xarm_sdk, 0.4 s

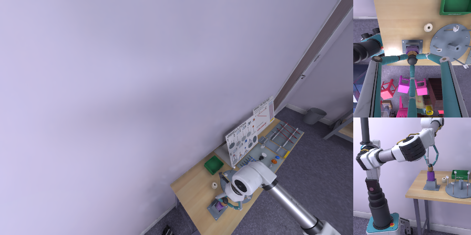R 477 -91 195, -1 0 -100, 63 -77 0, 28, tips 0 -20 198, 17 10 199, -18 11 199. Base. Camera 196 39 967, 61 40 -68, 55 -84 -1
arm.set_servo_cartesian([476.7, -91.2, 194.9, -180.0, 0.4, 39.3])
arm.set_gripper_position(137)
arm.move_thumb(0.0, -19.7, 198.1)
arm.move_index(17.2, 10.4, 198.6)
arm.move_middle(-18.2, 11.5, 199.0)
base.move(0.0, 0.0, 0.0)

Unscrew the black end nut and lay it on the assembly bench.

arm.set_servo_cartesian([477.0, -90.9, 194.7, -179.8, 0.1, -14.7])
arm.set_gripper_position(159)
arm.move_thumb(0.0, -21.7, 198.1)
arm.move_index(20.2, 11.4, 198.6)
arm.move_middle(-20.2, 12.5, 199.0)
